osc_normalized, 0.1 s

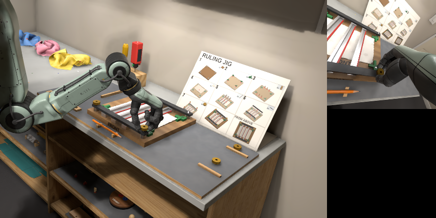R 454 -245 841, -2 1 -100, 91 -41 -2, 22, tips 19 36 148, 31 76 150, 8 78 150, -13 48 73. Base. Camera -349 -937 1406, 72 55 -42, 64 -76 12

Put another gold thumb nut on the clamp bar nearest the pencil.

[0.001, 0.002, 0.001, 0.011, -0.002, -0.218, 0.88, 0.000, 0.000, 0.000, 0.000, 0.000, 0.000, 0.000, 0.000, 0.000, 0.000, 0.000, 0.000, 0.000, 0.000, 0.000]
